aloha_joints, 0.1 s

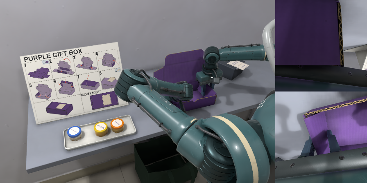R joints 91 21 -101 79 90 -84 60, 520 -102 877, 0 -9 -100, 5 100 -9, 30. L joints 98 24 -123 103 38 -64 97, 563 109 866, 72 7 -69, 5 99 14, 15. Torso joints 359. Base. Camera -182 501 1569, 74 -26 -62, -34 -94 -1
[1.706, 0.423, -2.151, 1.801, 0.665, -1.113, 1.691, 0.14, 1.582, 0.367, -1.756, 1.374, 1.572, -1.470, 1.055, 0.28, 0.359, 0.000, 0.000, 0.000]

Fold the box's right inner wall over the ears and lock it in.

[1.678, 0.400, -2.166, 1.776, 0.628, -1.122, 1.712, 0.11, 1.596, 0.389, -1.790, 1.467, 1.447, -1.403, 1.136, 0.25, 0.358, 0.000, 0.000, 0.000]
